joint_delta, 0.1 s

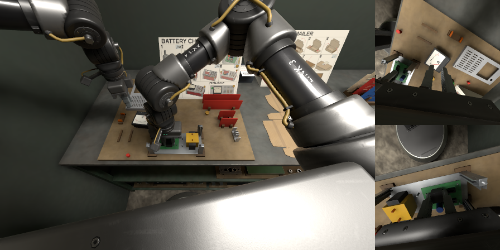R joints 107 -5 -110 114 -63 7 39, 380 14 61, 0 0 -100, 18 98 0, 25. L joints 119 17 -118 97 -68 25 82, 538 150 166, 0 0 -100, 100 7 0, 19. Torso joints 719. Base. Head -11 55. Camera 119 -14 544, 56 -11 -82, -19 -98 0

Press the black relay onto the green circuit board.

R491498492495503493495476 L500499499496500502496501 T499
